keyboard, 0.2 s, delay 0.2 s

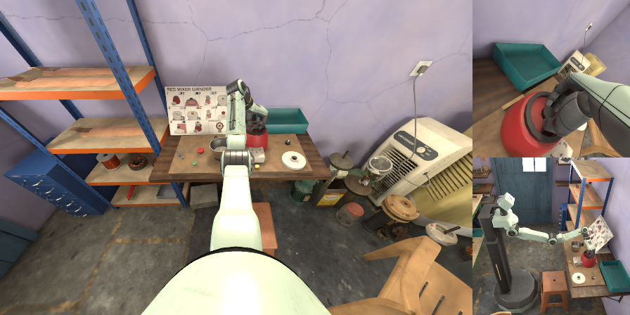R 109 513 739, 1 100 0, 94 0 35, 26, tips 17 33 149, 31 78 150, 8 77 150, -13 50 69. Base. Head 0 46. Camera 665, 0 72 70, 100 0 0

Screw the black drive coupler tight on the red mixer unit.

> z7 thumb 0 -5 0 index 0 4 0 middle 0 5 1
